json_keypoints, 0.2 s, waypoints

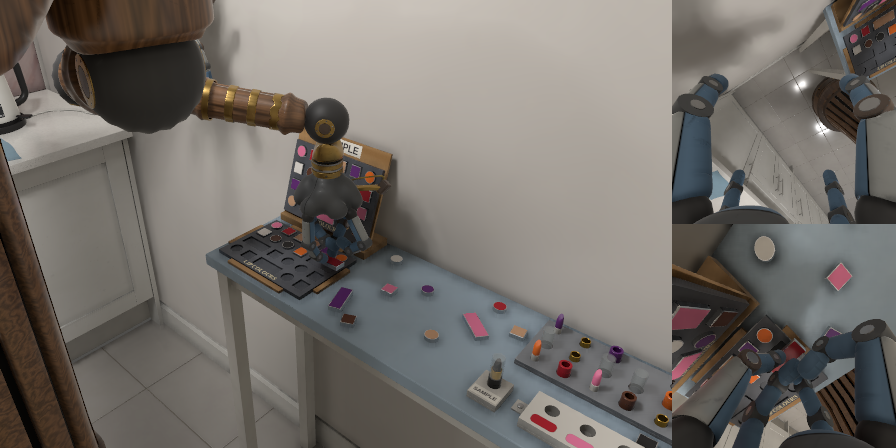R 512 -228 52, 0 -1 -100, -98 22 -1, 7, tips 0 -10 179, 34 0 132, 0 17 178, 17 0 149. L 642 258 328, 0 0 -100, 0 -100 0, 195, tips 0 110 179, 110 0 179, 0 -110 179, -110 0 179. Base. Camera -353 -693 709, 76 39 -52, 46 -89 0
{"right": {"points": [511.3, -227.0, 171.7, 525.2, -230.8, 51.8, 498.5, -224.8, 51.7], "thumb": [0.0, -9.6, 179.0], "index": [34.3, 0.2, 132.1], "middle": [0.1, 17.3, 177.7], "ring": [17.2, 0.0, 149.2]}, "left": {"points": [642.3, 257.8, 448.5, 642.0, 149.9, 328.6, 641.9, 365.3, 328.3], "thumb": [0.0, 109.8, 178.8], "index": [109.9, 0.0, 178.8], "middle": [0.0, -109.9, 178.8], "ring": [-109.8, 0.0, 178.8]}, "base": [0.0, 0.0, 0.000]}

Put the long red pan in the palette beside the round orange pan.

{"right": {"points": [519.9, -211.3, 167.1, 530.3, -214.4, 47.2, 510.9, -209.7, 47.1], "thumb": [0.0, -2.9, 175.3], "index": [34.7, 0.2, 132.2], "middle": [0.1, 9.3, 172.8], "ring": [17.1, 0.0, 149.3]}, "left": {"points": [642.2, 257.7, 448.5, 642.0, 150.0, 328.5, 641.9, 365.4, 328.4]}, "base": [0.0, 0.1, 0.000]}
